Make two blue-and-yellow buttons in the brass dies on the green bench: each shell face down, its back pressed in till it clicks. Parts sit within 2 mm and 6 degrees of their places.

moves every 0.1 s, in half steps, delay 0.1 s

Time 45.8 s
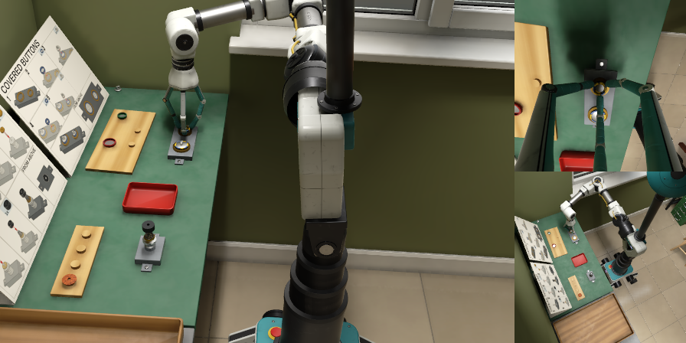C538 R456768641500600500588500453028t500479699i518509700m482510699e539680672

Rt500498500i502502500m498501500
Ri503502500m498501500
Rt500499500
Rm499501500
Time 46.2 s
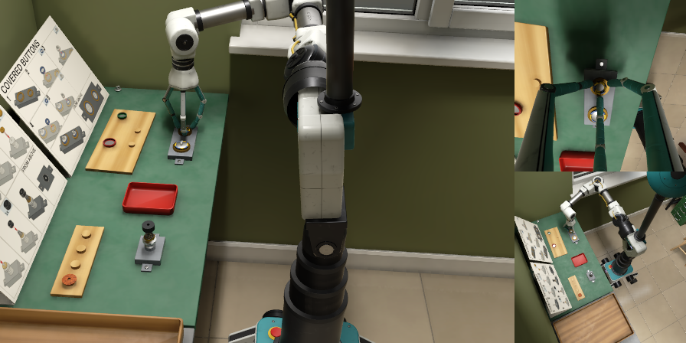C538 R456768641500600500588500453034t500477699i521511700m480511699e539680672

Rt500499500
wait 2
R501482498t500504500i495498499m504498500
R498464499500502500500
R487442509502516501500t500504500i496499500
R473432523504534501500t500505499i492496498m508495498
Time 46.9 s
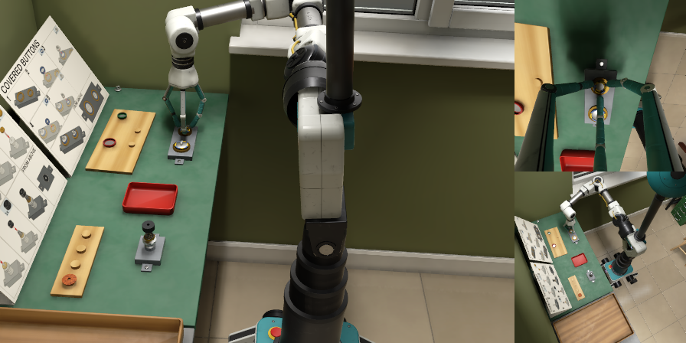C538 R456766641500600500588500453029t500479699i518510699m482510699e539679672

R448444544506558502500t500501500i500500501m501500500
R429464561506576502500t500499501i502501501
R415482572507588504500
R410492576507594504500
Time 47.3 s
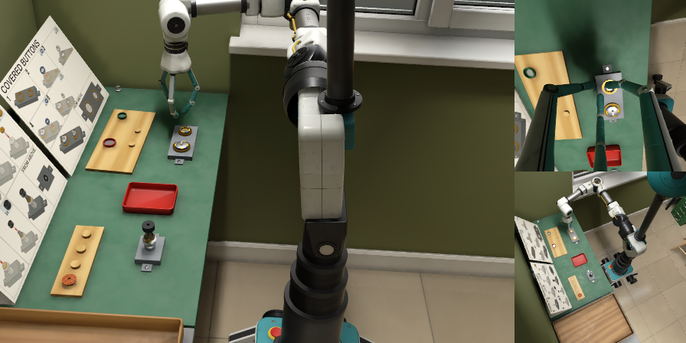C538 R447757650500600502568502426025t500481699i516510700m484510699e532685672

R409496578509596507500m499500500e427548488
R409498578509596507500
R409498578510594509500
R409496578510594509500
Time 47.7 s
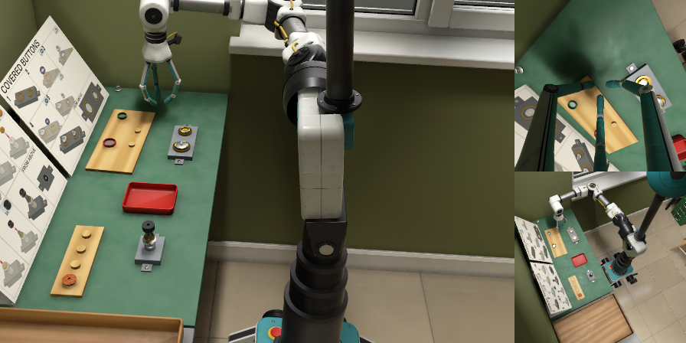C538 R434757662499600506526506404026t500481700i517510700m483510699e523691671

R409496578509594511500
R407496578509594511500
R409498578511594513500
R409498578510594515500
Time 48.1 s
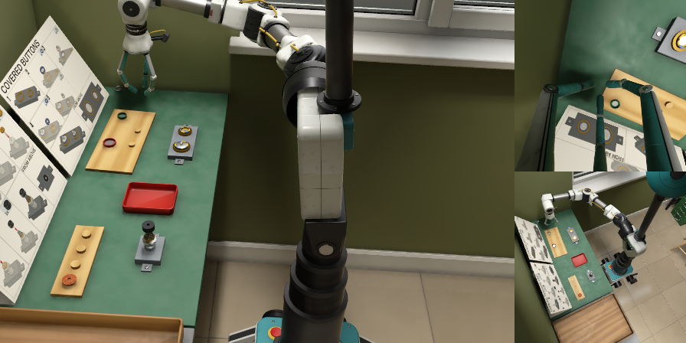C538 R417757677499599511466510406026t500481700i517510700m483510699e505697665

R411504581510594515500
R415512580510588517500
R429522569508570515500
R446526558507550510500
